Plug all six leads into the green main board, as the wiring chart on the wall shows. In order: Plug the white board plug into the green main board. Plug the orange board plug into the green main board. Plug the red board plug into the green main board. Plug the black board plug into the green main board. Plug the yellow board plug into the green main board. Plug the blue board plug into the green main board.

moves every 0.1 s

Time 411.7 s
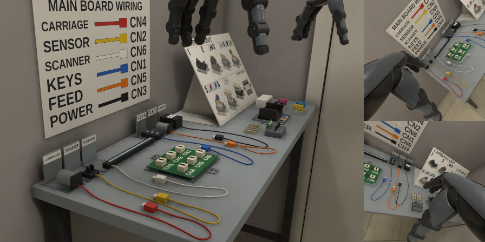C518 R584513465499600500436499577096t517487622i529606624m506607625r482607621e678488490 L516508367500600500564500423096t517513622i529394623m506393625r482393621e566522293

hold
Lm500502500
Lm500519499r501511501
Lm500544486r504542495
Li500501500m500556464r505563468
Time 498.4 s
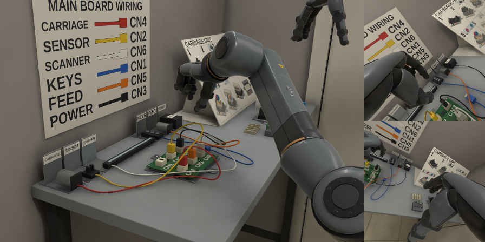C518 R584513465499600500436499577096t517487622i529606624m506607625r482607621e678488491 L512554461479591535545541420017t516477623i526431625m506456575r487460567e559559348

L521506519496523523500
L520511518495522523500
L519514517496522523500
L518519517496522523500
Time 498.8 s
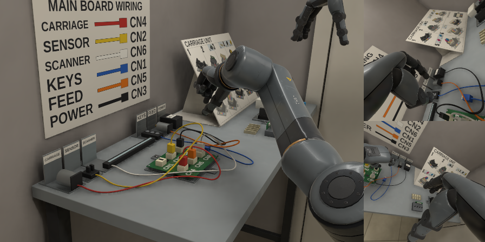C518 R584513465499600500436499577096t517487622i529606623m506607625r482607621e678488491 L520558469461583540500544410017t516477623i526431625m506456575r487460567e557556345

L517524516496521522500
L513527513497519519500
L509528509497516516500
L505524505498510510500
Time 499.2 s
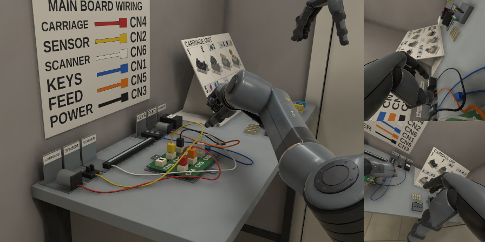C518 R584513465499600500436499577096t517487622i529606624m506607625r482607621e678488491 L525569474450573548466534412017t517477623i526431625m506456575r487460567e555553343

L502517502499504504500
L501509501500501501500
hold
hold
hold
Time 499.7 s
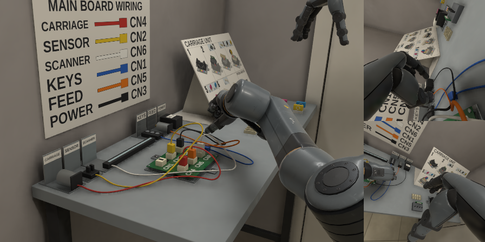C518 R584513465499600500436499577096t517487622i529606624m506607625r482607621e678488491 L526572475450571549464534413017t517477623i526431625m506456575r487460567e555554343

L498508499498501499500
L497516499497502498500
L497521500497501498500
L498520500498501499500
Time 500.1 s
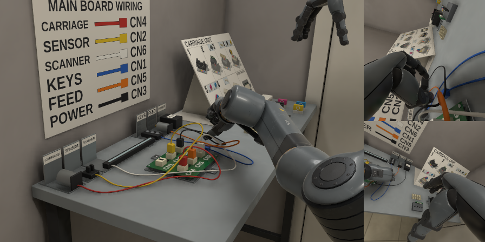C518 R584513465499600500436499577096t517487622i529606624m506607625r482607621e678488491 L525578474452574547463532413017t516477623i526431625m506456575r487460567e554553344

L499517500
L500511500
L504507504
L506503509
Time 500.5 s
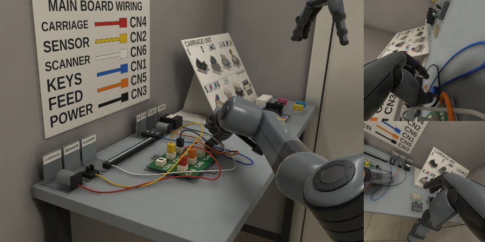C518 R584513465499600500436499577096t517487622i529606624m506607625r482607621e678488491 L525584475452575547463531413017t516477623i526431625m506456575r487460567e555554345

L507501511
L507502511
L507502511
L507500511t501501501
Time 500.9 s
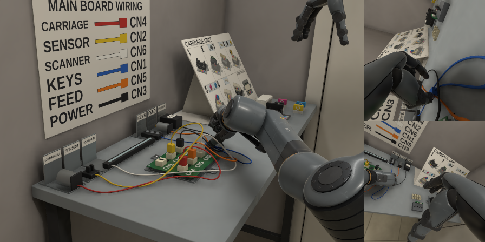C518 R584513465499600500436499577096t517487622i529606624m506607625r482607621e678488491 L528584480452575547463531412017t516477623i526431625m506456575r487460567e557556349

L503494505500500502500
L500488500500500506500t502500501
L498485496499499509500
L499486494499499511500
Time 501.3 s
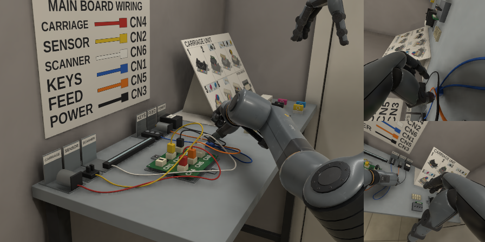C518 R584513465499600500436499577096t517487622i529606624m506607625r482607621e678488491 L528580480447571546461527412018t517478624i526431625m506456575r487460567e557557350

L499491494499500511500t500499499
L499496496500500508500
L499499498500500504500
hold
